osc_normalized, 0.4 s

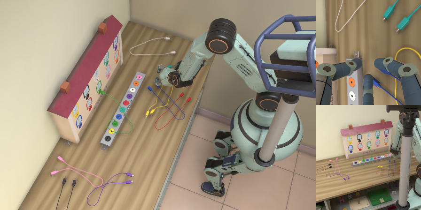R 494 -63 880, 55 -39 -74, -56 49 -67, 25, tips 0 -21 146, 17 10 147, -18 10 147. Base. Camera 181 937 2420, 15 -47 -87, -93 -37 4

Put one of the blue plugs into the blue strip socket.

[-0.005, -0.015, -0.087, -0.059, 0.029, 0.241, 0.65, 0.000, 0.000, 0.000, 0.000, 0.000, 0.000, 0.000, 0.000, 0.000, 0.000, 0.000, 0.000]
